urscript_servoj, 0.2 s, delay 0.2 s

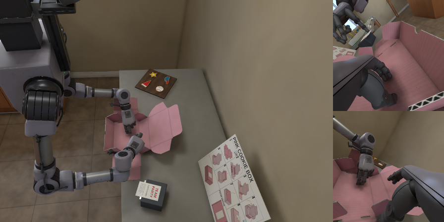R joints -17 17 99 -106 57 111, 352 -127 137, 11 38 -92, 60 72 36, 96, tips 15 -12 123, 26 105 125, 5 106 125, -11 40 66, -27 38 60. L joints -6 1 82 -138 75 78, 342 76 18, 9 -3 -100, -1 100 -3, 39, tips 14 -20 124, 23 -73 125, 5 -74 125, -11 -40 63, -27 -38 56. Torso joints 579. Base. Camera 266 -819 1252, 22 61 -76, 97 -24 8
servoj([-0.2978, 0.2955, 1.7283, -1.8423, 0.9928, 1.9368]) # right
rq_move(0) # right
set_thumb([0.015, -0.012, 0.123]) # right
set_index([0.026, 0.105, 0.125]) # right
set_middle([0.005, 0.106, 0.125]) # right
set_ring([-0.011, 0.040, 0.066]) # right
set_little([-0.027, 0.038, 0.060]) # right
servoj([-0.1031, 0.0217, 1.4272, -2.4169, 1.3019, 1.3610]) # left
rq_move(152) # left
set_thumb([0.014, -0.020, 0.124]) # left
set_index([0.023, -0.073, 0.125]) # left
set_middle([0.005, -0.074, 0.125]) # left
set_ring([-0.011, -0.040, 0.063]) # left
set_little([-0.027, -0.038, 0.056]) # left
set_torso([0.579])
set_base([0.000, 0.000, 0.0000])

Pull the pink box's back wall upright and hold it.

servoj([-0.2697, 0.3171, 1.6005, -1.6451, 1.0202, 2.0456]) # right
set_ring([-0.011, 0.040, 0.067]) # right
servoj([-0.1029, 0.0225, 1.3848, -2.4011, 1.2769, 1.3302]) # left
set_thumb([0.015, -0.021, 0.125]) # left
set_index([0.023, -0.074, 0.125]) # left
set_little([-0.027, -0.038, 0.057]) # left
set_torso([0.578])
set_base([0.000, 0.000, -0.0004])
